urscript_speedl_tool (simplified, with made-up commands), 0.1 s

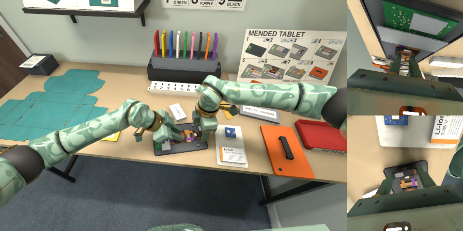R 110 499 321, 0 100 1, 14 1 -99, 65. L 21 505 308, 66 74 10, -14 -1 99, 22. Base. Head -4 52. Camera 536, 0 78 62, 100 0 0

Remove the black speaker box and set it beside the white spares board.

right: speedl(in_tool([-0.004, -0.004, -0.023, 0.00, 0.00, 0.00]), a=5)
right: rq_move(128)
left: speedl(in_tool([0.000, 0.000, 0.000, 0.00, 0.00, 0.00]), a=5)
left: rq_move(205)
set_base([0.000, 0.000, 0.00])
set_head([0.00, 0.00])
